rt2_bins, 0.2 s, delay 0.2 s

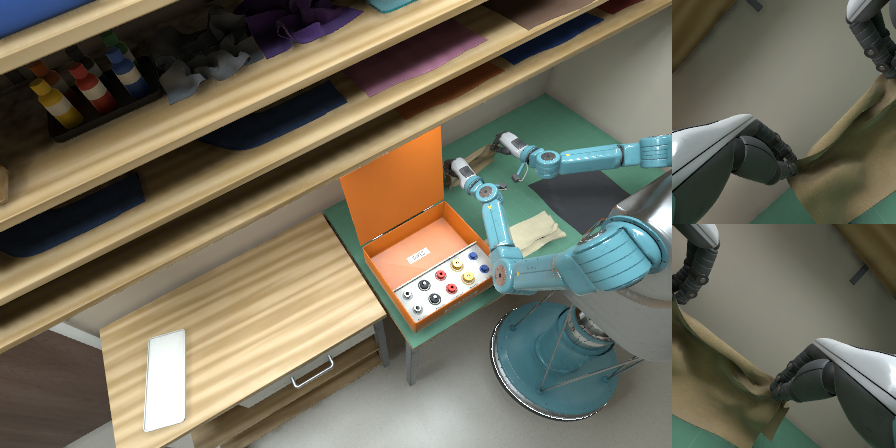R 619 -82 104, 63 -2 -77, 77 -1 63, 0, tips 14 42 126, 22 47 125, 1 49 127. L 624 109 102, 63 -1 -77, -77 2 -63, 0, tips 16 -42 124, 23 -55 126, 5 -52 124. Base. Camera -42 746 1178, 54 -14 -83, -47 -87 -16

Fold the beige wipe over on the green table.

0 126 128 126 128 127 128 255 128 128 128 128 128 128 128 128 128 126 127 127 128 126 128 254 128 128 128 128 128 128 128 128 128 128 128 128
